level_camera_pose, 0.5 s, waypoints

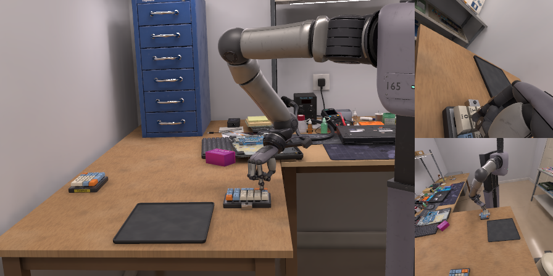R 127 415 1264, -9 97 -21, -77 -21 -60, 0, tips 18 37 67, 15 41 105, 5 37 63, -9 34 55. Base. Camera 464, -1 21 98, 100 5 0
R532604566491597479423479440000t500500500i500500500m500500500r500500500 B500500500

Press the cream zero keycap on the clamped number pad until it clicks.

R534605565491597478423479440000i500499500r500500501
